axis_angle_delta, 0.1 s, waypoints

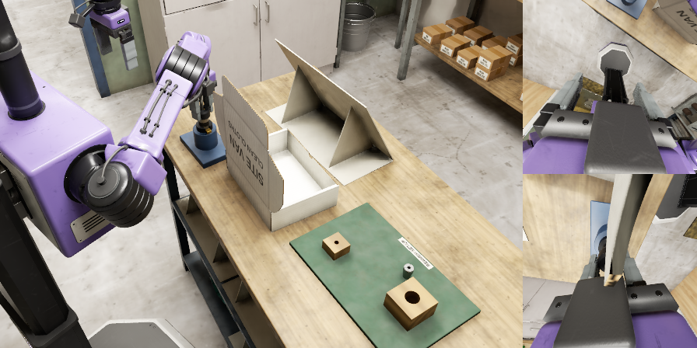R 539 89 144, 0 -1 -100, -100 -7 0, 42. L 335 126 407, 0 0 -100, 0 -100 0, 94. Base. Camera -209 -878 1056, 51 50 -70, 69 -73 -2

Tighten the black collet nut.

right position: 0.1 0.0 0.1; rotation: -0.33 -0.20 -0.92 0.7; gripper: 6.6
left position: 0.0 0.0 -0.1
base: 0.0 0.0 -0.1
